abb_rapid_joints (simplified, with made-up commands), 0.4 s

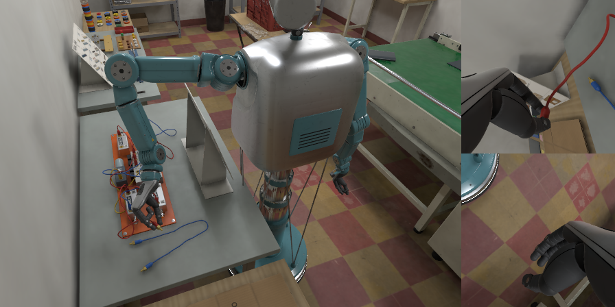R joints -14 14 0 33 0 -23 0, -22 -415 569, -68 -22 -70, 73 -11 -67, 25, tips 15 27 124, 21 67 125, 4 67 126. L joints -42 107 -65 117 -124 44 -24, -173 553 969, -61 -27 -74, 50 -86 -9, 2, tips 12 -33 124, 16 -56 126, 6 -45 63. Torso joints 436. Base. Camera -797 554 1795, 69 -28 -67, -36 -93 2
T_ROB_R: MoveAbsJ [-13.8,14.3,-0.3,33.0,-0.2,-22.9,0.5], v10, fine, tool0;
T_ROB_R: g_MoveTo 25.0;
T_ROB_R: Set_thumb [15.1,26.8,124.1];
T_ROB_R: Set_index [21.1,66.5,125.2];
T_ROB_R: Set_middle [4.2,67.2,125.6];
T_ROB_L: MoveAbsJ [-42.2,107.2,-65.1,117.1,-123.7,43.6,-24.4], v10, fine, tool0;
T_ROB_L: g_MoveTo 2.4;
T_ROB_L: Set_thumb [12.3,-33.3,124.2];
T_ROB_L: Set_index [15.8,-56.4,126.2];
T_ROB_L: Set_middle [6.2,-45.0,63.3];
Set_torso [435.9];
Set_base [0.0,0.0,0.0];

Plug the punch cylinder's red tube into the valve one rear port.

T_ROB_R: MoveAbsJ [-13.8,14.3,-0.3,33.0,-0.2,-22.8,0.4], v10, fine, tool0;
T_ROB_R: g_MoveTo 25.3;
T_ROB_R: Set_thumb [15.2,26.7,124.2];
T_ROB_R: Set_index [21.0,66.7,125.3];
T_ROB_R: Set_middle [4.2,67.4,125.0];
T_ROB_L: MoveAbsJ [-36.3,122.7,-62.8,123.1,-110.2,39.3,-30.1], v300, fine, tool0;
T_ROB_L: g_MoveTo 0.0;
T_ROB_L: Set_thumb [15.0,-51.4,118.1];
T_ROB_L: Set_index [18.8,-39.4,120.2];
T_ROB_L: Set_middle [6.2,-45.0,62.3];
Set_base [0.1,0.0,0.0];
